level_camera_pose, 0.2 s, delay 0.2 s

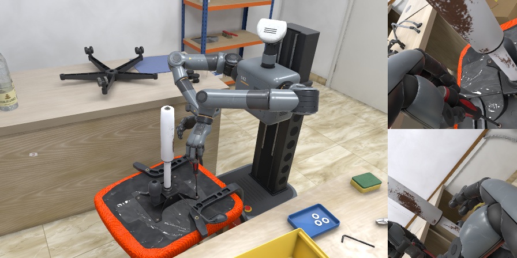R 17 735 1140, 8 1 -100, -100 0 -8, 83, tips 17 -3 123, 28 96 125, 6 96 125, -17 97 121. L 27 751 977, 7 100 -1, 42 -2 91, 19, tips 17 -30 123, 25 -65 124, 6 -64 124, -13 -40 61. Camera 1584, 2 54 84, 100 -3 0
R504684535508501400400500492083t500500500i500500500m500500500r500500500 L507688494507600499542498591019t500500500i500500500m500500500r500500500

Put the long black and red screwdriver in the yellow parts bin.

Rm500501500r500499500 L507686494507600499542498591004t503478492i499512496m500509496r500499497
